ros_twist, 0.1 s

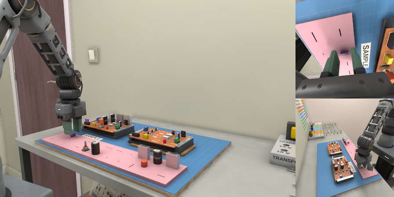R 481 130 49, 0 0 -100, 98 -18 0, 30. Base. Camera -141 -496 306, 88 44 -17, 44 -90 -1

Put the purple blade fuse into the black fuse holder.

twist: {linear: {x: 0.001, y: 0.000, z: -0.034}, angular: {x: 0.00, y: 0.00, z: 0.00}}
gripper: {position: 0.025}
cmd_vel: {linear: {x: 0.000, y: 0.000}, angular: {z: 0.00}}
